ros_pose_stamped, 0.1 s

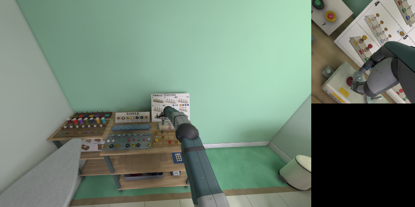R 811 172 81, 0 0 -100, 98 20 0, 13, tips 15 27 125, 15 66 126, 6 44 63. Camera 29 180 764, 85 7 -52, 8 -100 0
pose: {position: {x: 0.8107, y: 0.1719, z: 0.0810}, orientation: {x: -0.631, y: -0.776, z: 0.000, w: 0.000}}
gripper: {position: 0.0131}
thumb: {thumb_x: 0.0152, thumb_y: 0.0267, thumb_z: 0.1246}
index: {index_x: 0.0148, index_y: 0.0656, index_z: 0.1258}
middle: {middle_x: 0.0063, middle_y: 0.0440, middle_z: 0.0632}

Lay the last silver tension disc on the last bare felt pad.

pose: {position: {x: 0.8108, y: 0.1720, z: 0.0638}, orientation: {x: -0.631, y: -0.776, z: 0.000, w: 0.000}}
gripper: {position: 0.0000}
thumb: {thumb_x: 0.0161, thumb_y: 0.0362, thumb_z: 0.1217}
index: {index_x: 0.0159, index_y: 0.0561, index_z: 0.1235}
middle: {middle_x: 0.0062, middle_y: 0.0440, middle_z: 0.0631}
